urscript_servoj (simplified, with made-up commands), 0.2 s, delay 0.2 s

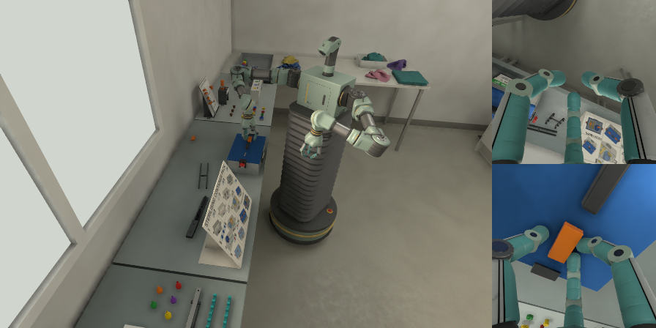R joints 93 59 -113 124 -124 84 -82, 391 -280 118, 1 3 -100, 56 -83 -2, 30, tips 0 -43 148, 10 6 146, -12 7 146. L joints 79 48 -69 124 -127 121 127, 398 183 238, -4 -14 -99, -4 99 -14, 24, tips 0 20 147, 18 -10 147, -18 -10 147. Torso joints 440. Base. Camera 1508 798 1143, -56 -55 -63, -71 71 2
right: servoj([1.6209, 1.0325, -1.9639, 2.1651, -2.1713, 1.4685, -1.4397])
right: rq_move(202)
right: set_thumb([0.000, -0.043, 0.148])
right: set_index([0.010, 0.006, 0.146])
right: set_middle([-0.012, 0.007, 0.146])
left: servoj([1.3708, 0.8303, -1.2024, 2.1630, -2.2096, 2.1061, 2.2094])
left: rq_move(212)
left: set_thumb([0.000, 0.020, 0.147])
left: set_index([0.018, -0.010, 0.147])
left: set_middle([-0.018, -0.010, 0.147])
set_torso([0.440])
set_base([0.000, 0.000, 0.0000])

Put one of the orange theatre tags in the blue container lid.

right: servoj([1.6453, 1.0342, -1.9645, 2.1630, -2.1565, 1.4914, -1.4680])
right: rq_move(208)
right: set_thumb([0.000, -0.041, 0.148])
right: set_middle([-0.008, 0.005, 0.146])
left: set_thumb([0.000, 0.019, 0.147])
left: set_index([0.017, -0.011, 0.147])
set_base([0.000, 0.000, -0.0002])
